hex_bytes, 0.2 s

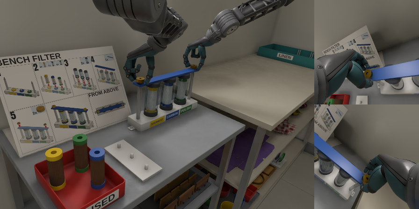R 184 289 1010, 0 100 1, -80 -1 61, 38, tips 15 20 124, 24 73 125, 6 74 125, -10 40 66. L -35 289 791, 1 100 1, 91 -1 -41, 38, tips 15 -20 124, 24 -73 125, 6 -74 125, -10 -40 66. Base. Camera 487, 4 44 90, 100 -9 0

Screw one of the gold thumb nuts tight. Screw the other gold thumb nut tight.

80B7F97FB8197FC3959908008008008008008008008008008008008007FA8018067ED7F437F99F800800800800800800800800800800800800800800800
